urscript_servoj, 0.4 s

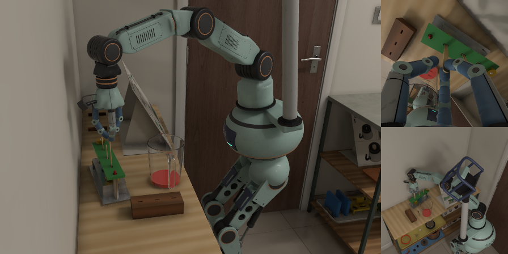R joints -31 47 49 -3 76 111, 558 336 206, 0 2 -100, 18 -98 -2, 7, tips 0 -19 147, 7 5 146, -7 4 146. Torso joints 269. Base. Camera 576 1390 697, -22 -89 -41, -97 23 3
servoj([-0.5342, 0.8254, 0.8540, -0.0562, 1.3243, 1.9327])
rq_move(242)
set_thumb([0.000, -0.019, 0.147])
set_index([0.007, 0.005, 0.146])
set_middle([-0.007, 0.004, 0.146])
set_torso([0.269])
set_base([0.000, 0.000, 0.0000])

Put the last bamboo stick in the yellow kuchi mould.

servoj([-0.5289, 0.8599, 0.9240, -0.0573, 1.2191, 1.9331])
rq_move(255)
set_index([-0.001, 0.004, 0.143])
set_middle([0.001, 0.004, 0.142])
set_base([0.000, 0.000, 0.0001])
